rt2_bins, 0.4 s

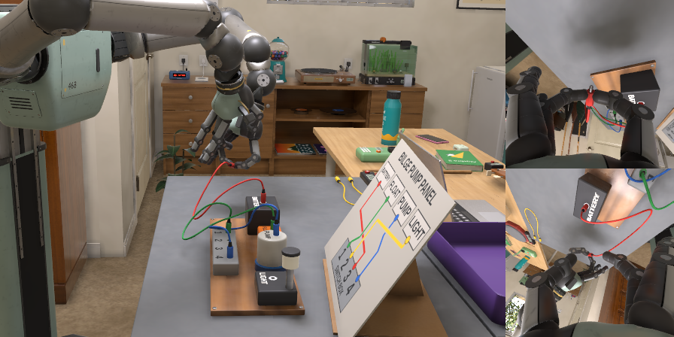R 559 -46 239, 0 49 -87, -69 -63 -35, 39, tips 0 -29 145, 23 100 132, 0 28 147, -23 102 129. L 498 91 127, -21 -33 -92, 97 -16 -17, 5, tips 0 13 128, 23 -78 145, 0 -10 130, -23 -77 145. Base. Camera 953 -1317 551, -26 92 -28, 96 28 3

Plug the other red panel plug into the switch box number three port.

0 109 119 159 151 99 140 174 128 128 128 128 128 128 128 128 128 128 128 128 136 93 171 84 129 89 255 128 128 128 128 128 128 128 128 128 128 128 128 128 128 128
